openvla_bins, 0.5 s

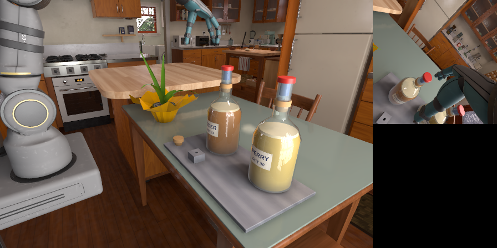R 46 -252 640, 4 92 38, 90 -20 39, 81, tips 13 -11 103, 17 88 105, 4 90 106. Base. Camera 423, -1 -92 -39

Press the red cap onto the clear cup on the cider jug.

127 128 128 128 128 128 255 128 128 128 128 128 128 128 128 128 128 128 128
